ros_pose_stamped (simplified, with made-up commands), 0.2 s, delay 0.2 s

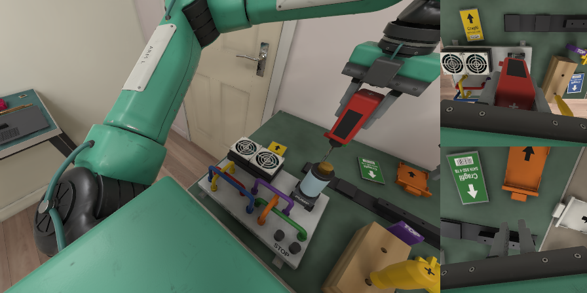R 684 -208 114, 0 0 -100, 39 -92 0, 16. L 504 40 278, -1 0 -100, -16 -99 0, 42. Base. Camera 115 54 472, 51 48 -71, 68 -73 0
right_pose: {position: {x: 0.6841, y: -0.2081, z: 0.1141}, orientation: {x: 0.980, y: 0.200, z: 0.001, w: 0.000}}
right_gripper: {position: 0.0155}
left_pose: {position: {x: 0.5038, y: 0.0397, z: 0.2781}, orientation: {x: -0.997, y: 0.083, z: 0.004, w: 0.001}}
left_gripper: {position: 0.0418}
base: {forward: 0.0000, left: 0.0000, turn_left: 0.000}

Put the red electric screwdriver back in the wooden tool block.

right_pose: {position: {x: 0.6846, y: -0.2079, z: 0.1132}, orientation: {x: 0.980, y: 0.200, z: 0.000, w: 0.000}}
left_pose: {position: {x: 0.4800, y: -0.0604, z: 0.2819}, orientation: {x: -0.997, y: 0.082, z: 0.003, w: 0.000}}
left_gripper: {position: 0.0219}
base: {forward: 0.0001, left: 0.0001, turn_left: 0.000}
